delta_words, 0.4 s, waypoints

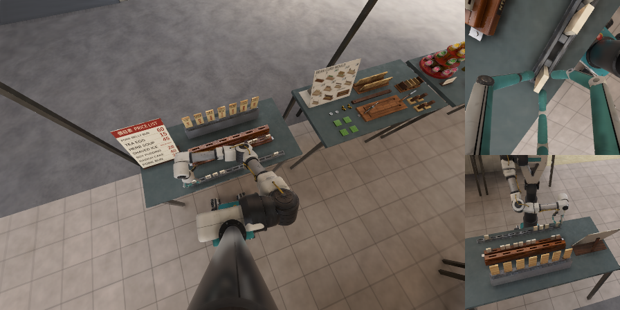R -279 1103 222, -1 100 0, 34 0 -94, 34, tips 0 -23 201, 21 12 200, -21 12 200. Base. Camera 1158, 0 93 36, 100 0 0

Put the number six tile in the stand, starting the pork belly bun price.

R right 0 close 15t500508499i493495499m506496499 B500500500
